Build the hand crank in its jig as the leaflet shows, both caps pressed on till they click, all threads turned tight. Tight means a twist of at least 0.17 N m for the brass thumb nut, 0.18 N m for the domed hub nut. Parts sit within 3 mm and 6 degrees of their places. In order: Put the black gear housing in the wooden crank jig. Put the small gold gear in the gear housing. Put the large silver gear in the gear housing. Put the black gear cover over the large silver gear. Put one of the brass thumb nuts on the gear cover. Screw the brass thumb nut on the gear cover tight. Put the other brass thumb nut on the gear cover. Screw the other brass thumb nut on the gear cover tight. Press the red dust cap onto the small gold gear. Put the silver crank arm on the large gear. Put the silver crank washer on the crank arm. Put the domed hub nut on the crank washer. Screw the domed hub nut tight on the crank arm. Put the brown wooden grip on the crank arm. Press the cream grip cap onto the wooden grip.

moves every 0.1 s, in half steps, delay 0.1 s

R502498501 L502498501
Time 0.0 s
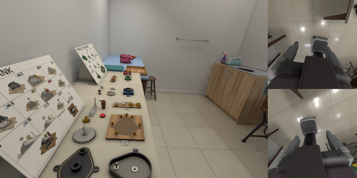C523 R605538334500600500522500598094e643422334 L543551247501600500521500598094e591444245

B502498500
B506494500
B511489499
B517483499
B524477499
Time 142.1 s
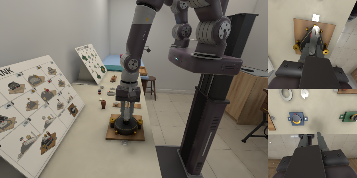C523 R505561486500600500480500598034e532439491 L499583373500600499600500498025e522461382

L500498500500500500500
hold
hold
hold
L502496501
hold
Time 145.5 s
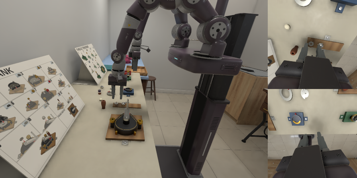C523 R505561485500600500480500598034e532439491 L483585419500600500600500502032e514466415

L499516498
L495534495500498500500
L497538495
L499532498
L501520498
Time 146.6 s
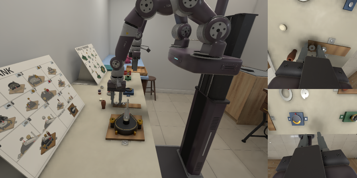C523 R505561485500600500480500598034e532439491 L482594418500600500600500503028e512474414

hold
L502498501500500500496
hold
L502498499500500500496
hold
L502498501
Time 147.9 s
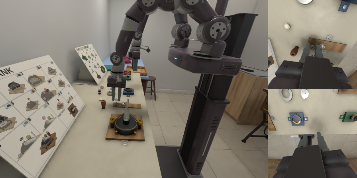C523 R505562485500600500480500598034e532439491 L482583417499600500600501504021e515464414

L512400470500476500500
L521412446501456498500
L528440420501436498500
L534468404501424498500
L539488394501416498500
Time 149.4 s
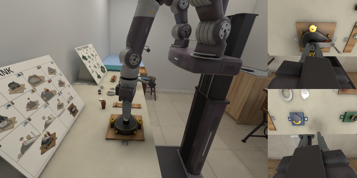C523 R504561485500600500480500598034e532439491 L499578368500600501514499599021e525457380

hold
hold
L499502502
L499506502
L499508502498500499500
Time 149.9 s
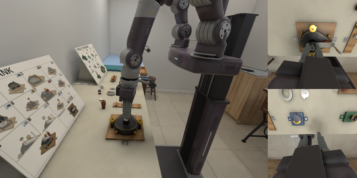C523 R505561485500600500480500598034e532439491 L499579368500600501514499599021e524458380

L501508502
L501508502
L502508501
L501510502
L501508502
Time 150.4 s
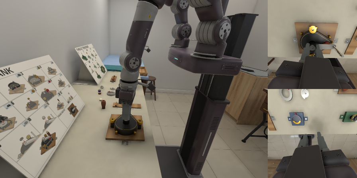C523 R505561485500600500480500598034e532439491 L498582368500600500514500599021e523460380

hold
L502498501
hold
hold
hold
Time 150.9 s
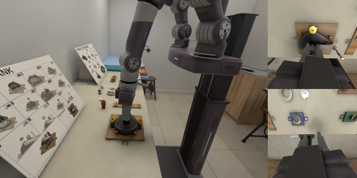C523 R505561485500600500480500598034e532439491 L498582368500600500514500599021e523460380

hold
hold
L503500503500500500510
L503500503500500500509
hold
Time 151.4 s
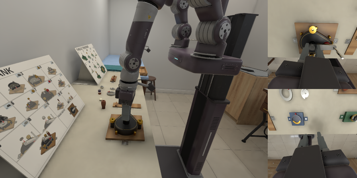C523 R505561485500600500480500598034e532439491 L498582369500600500514500599030e523460380

L502498501
hold
hold
L501472504500500500512
L501446511
L499426527500498500500
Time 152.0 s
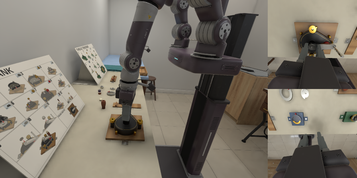C523 R504561485500600500480500598034e532439491 L498578369500600500514500599042e525456381

L495424548500494500500
L491438572500492500500
L488460592502492501500
L487482602502490499500
L489494603502490499500
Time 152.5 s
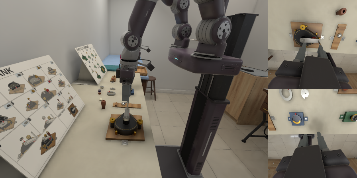C523 R505561485500600500480500598034e532439491 L496564386499600500508500600042e528445395

L488498605502490501500
L489504603502490501500
L488520598502490501500
L489540588502492501500
L494566562502494501500
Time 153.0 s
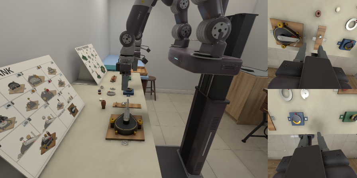C523 R505561485500600500480500598034e532439491 L493567411500600499499501600042e524449411

L498584537
L500580515502498501500
L501560504
L504532501
L504510501
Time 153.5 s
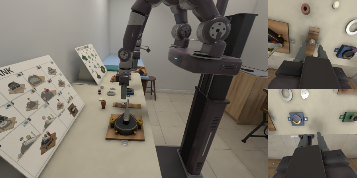C523 R504561485500600500480500598034e532439491 L492585418501600500496500600042e517463415

hold
hold
L500516500
L501536498
L501544498
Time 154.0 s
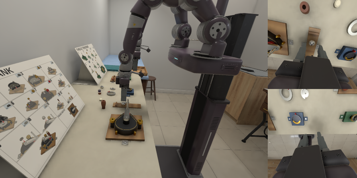C523 R505561485500600500480500598034e532439491 L492588418500600500497500600042e516466415

L501536498
L502520499
L504506501
hold
L502498501
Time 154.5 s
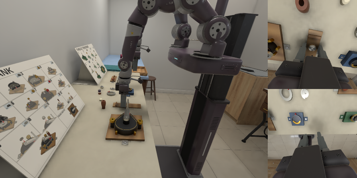C523 R505561485500600500480500598034e532439491 L492594418500600500496500600042e514471415

L501498498500500500460
L500498500500500500460
L502498501500500500475
hold
hold
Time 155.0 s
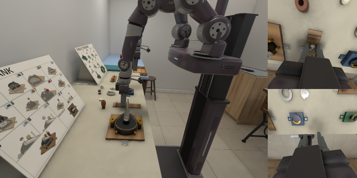C523 R505561485500600500480500598034e532439491 L492594418500600500497500600025e514471415

hold
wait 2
L502468501
L502434501
L502406499500498500500
L505396491500488500500
